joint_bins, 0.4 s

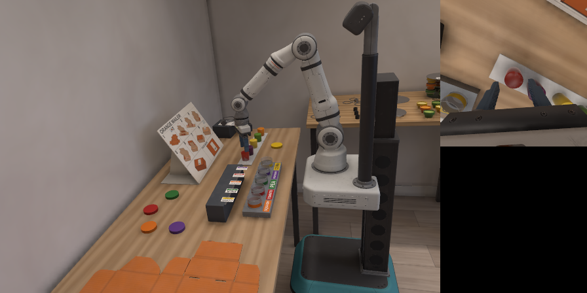R joints -2 9 124 0 47 -29, 454 16 76, 0 0 -100, 52 -85 0, 54. Torso joints 413. Base. Camera 47 1439 730, 32 -86 -39, -95 -29 -13

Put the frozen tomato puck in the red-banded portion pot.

128 134 132 128 118 129 125 128 128 128 128
